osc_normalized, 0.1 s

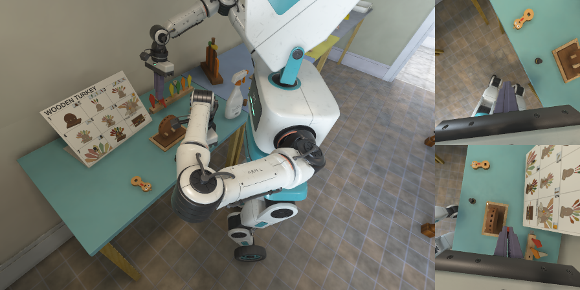R 523 -237 206, 11 16 -98, 78 -63 -2, 4. L 316 84 181, 0 0 -100, 50 -87 0, 0. Base. Camera 306 578 820, -6 -65 -75, -100 1 7

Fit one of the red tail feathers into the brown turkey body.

[-0.002, 0.136, 0.029, -0.008, -0.002, -0.005, 1.00, 0.000, 0.000, 0.000, 0.000, 0.000, 0.000, 0.99, 0.000, 0.000, 0.000]
